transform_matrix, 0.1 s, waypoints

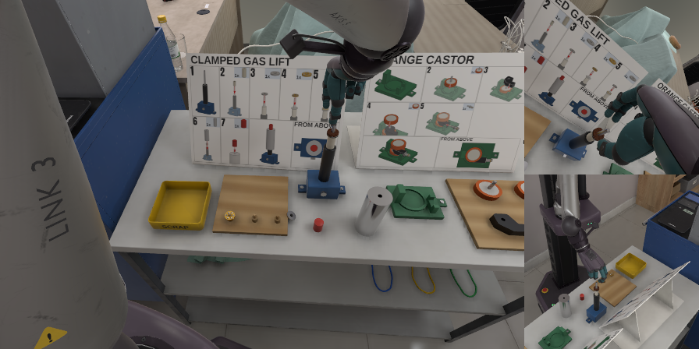R 578 -109 265, 2 1 -100, 96 28 2, 35, tips 15 22 124, 24 72 126, 7 72 125, -10 40 66, -21 39 60. Camera 111 -148 594, 61 25 -75, 34 -94 -3
matrix: -0.277 0.961 0.021 0.578 0.961 0.277 0.011 -0.109 0.005 0.023 -1.000 0.265; gripper: 0.035; thumb: 0.015 0.022 0.124; index: 0.024 0.072 0.126; middle: 0.007 0.072 0.125; ring: -0.010 0.040 0.066; little: -0.021 0.039 0.060

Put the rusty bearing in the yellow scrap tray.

matrix: -0.277 0.961 0.024 0.591 0.961 0.277 0.006 -0.118 -0.001 0.025 -1.000 0.220; index: 0.024 0.072 0.125
